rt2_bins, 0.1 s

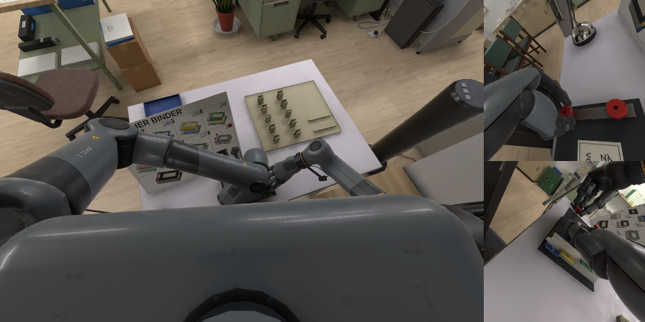R 323 -156 726, -3 24 -97, -25 94 24, 28, tips 58 103 74, 33 143 97, 6 153 101, -22 144 97. L 251 31 787, 0 -1 -100, 65 -76 0, 15, tips 18 -32 123, 25 -65 125, 6 -64 124, -13 -42 57. Base. Head -4 68. Camera 105 -3 1500, 38 -3 -93, -7 -100 0

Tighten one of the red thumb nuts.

0 128 128 128 128 128 128 222 128 128 128 128 128 128 128 128 128 128 128 128 128 127 128 127 128 83 254 128 128 128 128 127 128 128 128 128 128 128 128 128 128 128 128 128
